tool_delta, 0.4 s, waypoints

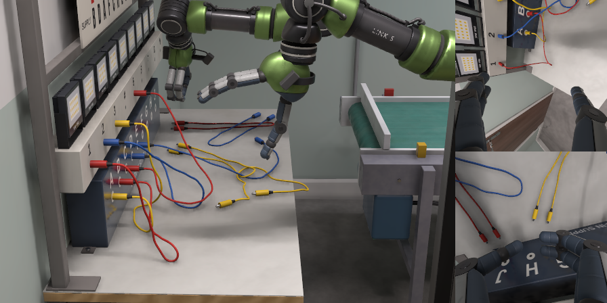R -129 518 1679, -7 100 -3, -22 -4 -98, 23, tips 0 -20 129, 12 20 130, -12 20 131. L 11 384 1105, -71 70 -3, 70 71 3, 126, tips 0 75 145, 12 -74 147, -12 -74 147. Base. Camera 645, -1 37 93, 100 2 0

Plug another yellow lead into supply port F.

R510557596504497529501t500499500i500500501m500500500 L500500500i500500500m500500500 B500500500
